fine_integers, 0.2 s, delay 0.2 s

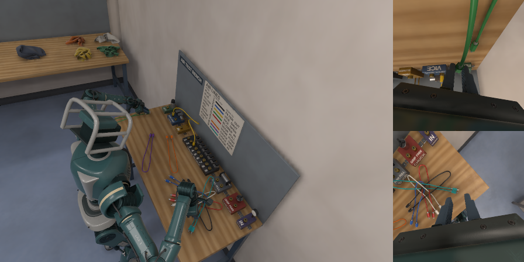R 337 -380 288, 26 -16 -95, -54 -84 0, 27. L 500 606 74, 70 -1 -72, 24 95 22, 16. Base. Camera -42 -755 1344, 44 56 -70, 85 -51 13
33652,-38017,28811,29017,-8417,4497,2675,50006,60578,7408,3969,23391,1482,1575,0,0,0

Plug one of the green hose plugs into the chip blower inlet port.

33650,-38029,28790,29020,-8419,4495,2675,45004,58286,11358,8731,22261,3295,0,-4,-8,0
